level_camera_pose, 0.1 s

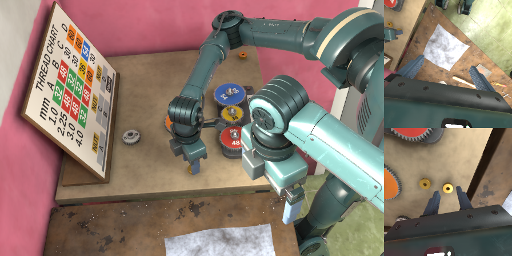R -72 939 660, 0 100 0, 46 1 -89, 40. L 83 630 385, 0 100 0, 45 0 -89, 110. Base. Camera 979, -6 77 64, 100 7 0
R482735415500600500546501411040 L521658346500600500545500411110 B500500500

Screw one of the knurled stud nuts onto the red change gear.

R482738415
